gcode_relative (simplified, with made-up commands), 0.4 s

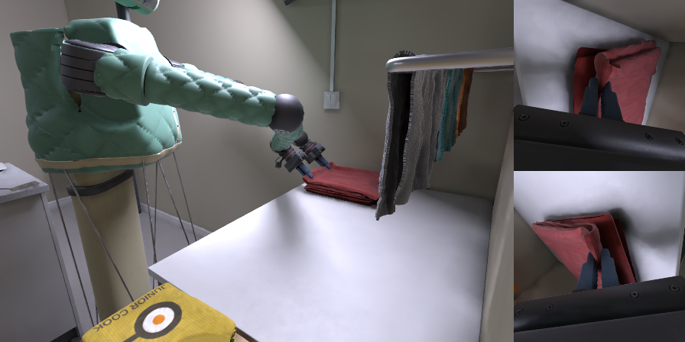R 689 299 869, 67 -26 -70, -52 51 -69, 8. L 789 454 867, 68 -26 -69, 51 -51 69, 7. Base. Camera 610 -988 1285, -12 95 -29, 99 11 -4

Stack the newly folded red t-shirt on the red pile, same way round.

T1 G91 G1 X-6.4 Y5.9 Z-9.2 A0.0 B0.0 C0.0 S4.3
T2 G91 G1 X-6.7 Y5.6 Z-9.3 A0.0 B0.0 C0.0 S5.0
